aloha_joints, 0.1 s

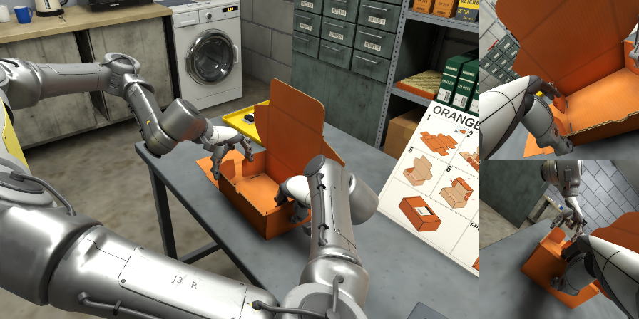R joints 52 58 -54 100 118 -49 -61, 614 -144 52, 7 34 -94, -3 94 34, 12, tips 16 34 134, 26 64 135, 6 63 135, -11 45 64. L joints 66 42 -82 126 26 -97 107, 591 66 80, 13 3 -99, -98 -16 -14, 95, tips 10 2 133, 26 -106 135, 6 -111 133, -11 -43 71. Torso joints 671. Base. Camera 155 -675 667, 44 71 -55, 84 -54 -3
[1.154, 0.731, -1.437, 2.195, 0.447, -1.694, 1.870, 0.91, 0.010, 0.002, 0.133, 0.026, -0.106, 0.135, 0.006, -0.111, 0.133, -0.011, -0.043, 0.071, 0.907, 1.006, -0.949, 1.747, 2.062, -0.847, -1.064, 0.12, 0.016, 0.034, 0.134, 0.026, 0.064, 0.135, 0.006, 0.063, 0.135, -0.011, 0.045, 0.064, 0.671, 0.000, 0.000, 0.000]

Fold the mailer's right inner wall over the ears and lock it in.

[1.153, 0.733, -1.431, 2.196, 0.459, -1.691, 1.870, 0.89, 0.010, 0.001, 0.134, 0.026, -0.106, 0.135, 0.006, -0.109, 0.134, -0.011, -0.043, 0.072, 0.905, 0.996, -0.949, 1.733, 2.074, -0.860, -1.062, 0.07, 0.016, 0.038, 0.133, 0.026, 0.063, 0.135, 0.006, 0.061, 0.134, -0.011, 0.045, 0.065, 0.671, 0.000, 0.000, 0.001]
